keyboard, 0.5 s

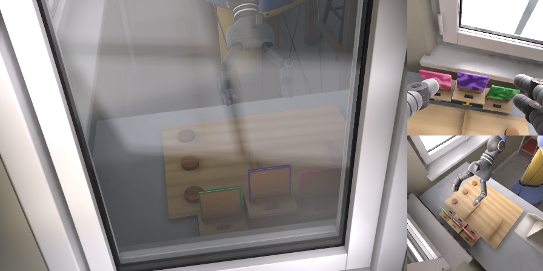R 69 652 991, 8 61 -79, -98 -10 -18, 105, tips 0 -62 176, 15 63 178, -15 67 178. Base. Camera 957, -5 61 79, 100 9 0

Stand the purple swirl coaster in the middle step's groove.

esc
